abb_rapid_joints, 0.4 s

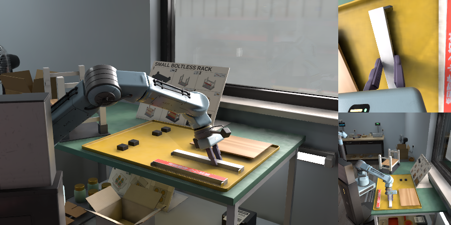R joints -54 -48 -127 85 -87 71 -119, -58 -625 21, -30 -30 -91, -71 71 0, 26. Torso joints 413. Base. Camera -1157 -288 492, 95 -16 -26, -17 -99 0
MoveAbsJ [-53.8,-48.1,-126.8,85.1,-86.7,71.2,-119.1], vmax, fine, tool0;
g_MoveTo 25.8;
Set_torso [413.3];
Set_base [0.0,0.0,0.0];

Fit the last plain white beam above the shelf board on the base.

MoveAbsJ [-54.0,-48.1,-127.0,85.1,-86.8,71.3,-119.0], vmax, fine, tool0;
g_MoveTo 15.0;
